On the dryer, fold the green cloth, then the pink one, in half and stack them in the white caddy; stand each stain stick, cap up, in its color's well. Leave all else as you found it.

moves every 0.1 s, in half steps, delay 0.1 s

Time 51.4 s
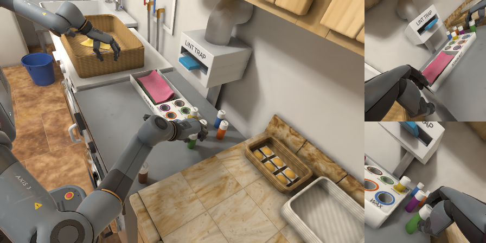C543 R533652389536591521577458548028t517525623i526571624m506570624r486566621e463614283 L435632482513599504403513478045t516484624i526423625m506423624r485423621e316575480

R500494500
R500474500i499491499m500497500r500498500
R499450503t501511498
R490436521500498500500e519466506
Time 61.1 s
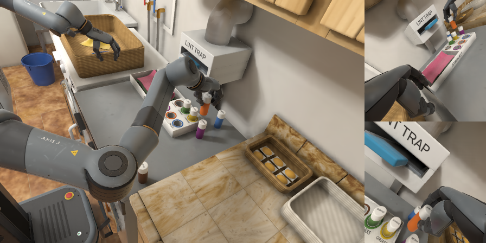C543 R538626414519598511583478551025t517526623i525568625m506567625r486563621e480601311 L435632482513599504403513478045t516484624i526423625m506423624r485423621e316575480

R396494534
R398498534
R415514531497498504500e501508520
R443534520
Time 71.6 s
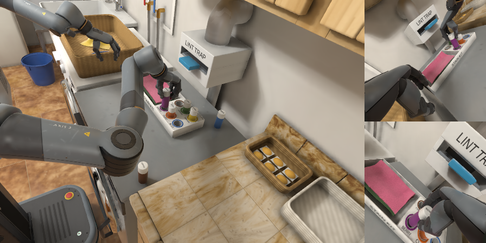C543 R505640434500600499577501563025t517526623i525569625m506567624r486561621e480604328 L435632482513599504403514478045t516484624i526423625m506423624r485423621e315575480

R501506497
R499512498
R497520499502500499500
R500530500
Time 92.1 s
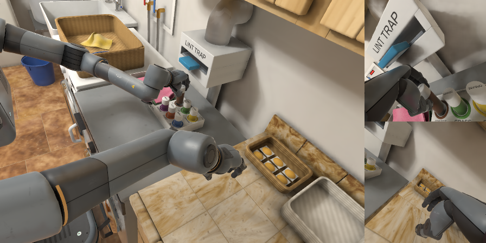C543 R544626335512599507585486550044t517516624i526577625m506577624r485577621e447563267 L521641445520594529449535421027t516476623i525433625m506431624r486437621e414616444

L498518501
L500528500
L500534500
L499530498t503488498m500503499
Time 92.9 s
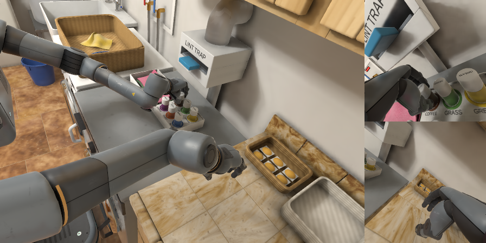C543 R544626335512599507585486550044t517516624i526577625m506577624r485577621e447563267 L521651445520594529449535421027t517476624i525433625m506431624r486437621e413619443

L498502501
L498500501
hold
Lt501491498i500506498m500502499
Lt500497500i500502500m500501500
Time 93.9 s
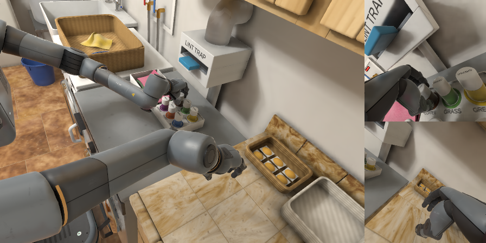C543 R544626335512599507585486550044t517516624i526577625m506577624r485577621e447563267 L521651445520594529449535421032t517478624i526430625m506429624r486435621e413619443

Lt500506500i501493500m500494500r499489500
Lr499490500
hold
hold
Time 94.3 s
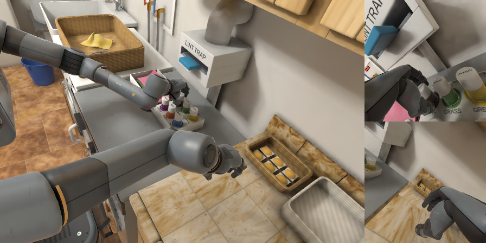C543 R544626335512599507585486550044t517516624i526577625m506577624r485577621e447563267 L521651445520594529449535421044t517483624i526423625m506423624r485424621e413619443

hold
L500496500
L498478501
L493456504498502501500e501486520
L471446513497508504500e482494548
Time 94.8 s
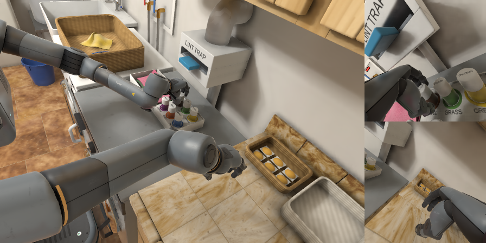C543 R544626335512599507585486550044t517516624i526577625m506577624r485577621e447563267 L520648445520594529449535421044t517484624i526423625m506423624r485423621e413618445

L444448527497514504500e459508573
L421464539497520504500
L408482545497524506500
L402490546496526509500
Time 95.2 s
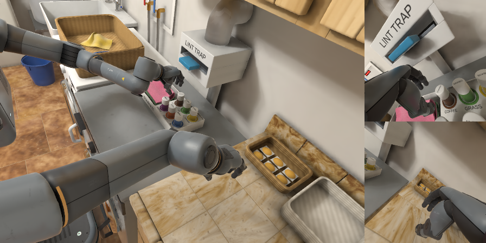C543 R544626334512599507585486550044t517516624i526577625m506577624r485577621e447563267 L508639451521595525439532427044t517484624i526423625m506423624r485423621e400622462

L402492546495526507500e399516575
L402492546497524506500e394506570
L402492546497524506500
L404492545495526507500
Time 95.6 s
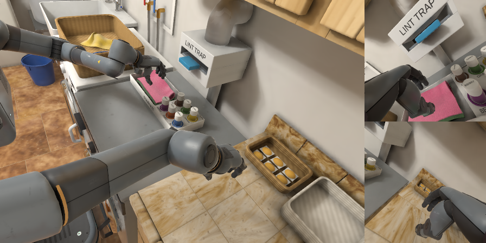C543 R544626335512599507585486550044t517516624i526577625m506577624r485577621e447563267 L487637460520596518425527439044t517484624i526423625m506423624r485423621e377624476

L402492546496526509500
L402492546496524509500
L402492546497524506500e373462529
L404492545497524506500
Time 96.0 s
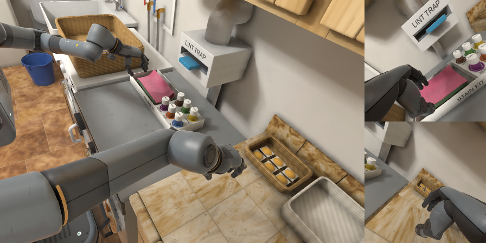C543 R544626335512599507585486550044t517516624i526577625m506577624r485577621e447563267 L465635469518598512414521454044t517484624i526423625m506423624r485423621e350619484

L404490545495524507500
L404490545495524507500
L409492542497524506500
L429494532498518505500
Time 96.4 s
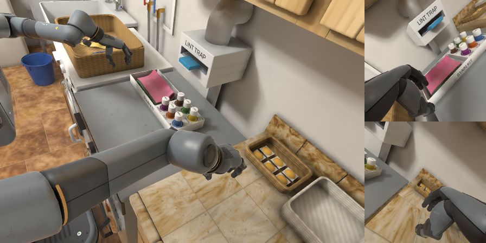C543 R544626335512599507585486550044t517516624i526577625m506577624r485577621e447563267 L444633478515599506406516470044t517484624i526423625m506423624r485423621e323605483

L453494522497512504500
L477496512499506503500
hold
hold
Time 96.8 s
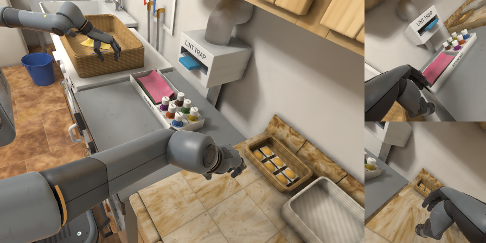C543 R544626335512599507585486550044t517516624i526577625m506577624r485577621e447563267 L436632482514599504403514478044t517484624i526423625m506423624r485423621e316602481

hold
L498500501
hold
hold
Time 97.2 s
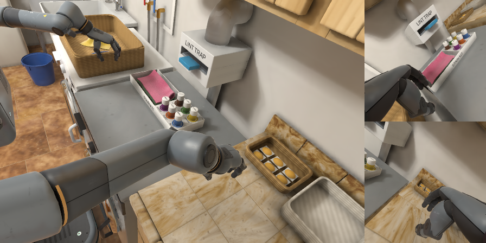C543 R544626334512599507585486550044t517516624i526577625m506577624r485577621e447563267 L436632482513599504403514478044t517484624i526423625m506423624r485423621e316601481

hold
hold
hold
hold
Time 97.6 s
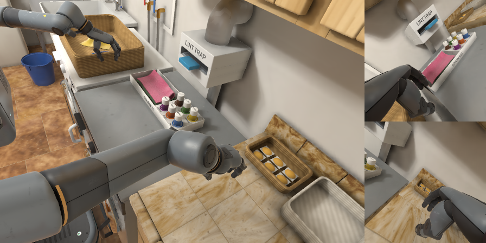C543 R544626335512599507585486550044t517516624i526577625m506577624r485577621e447563267 L436632482513599504403514478044t517484624i526423625m506423624r485423621e316601481

hold
hold
hold
hold
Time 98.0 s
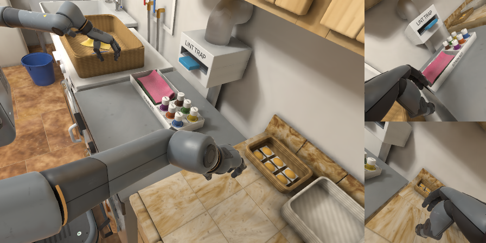C543 R544626335512599507585486550044t517516624i526577625m506577624r485577621e447563267 L435632482513599504403514478044t517484624i526423625m506423624r485423621e316601481

done
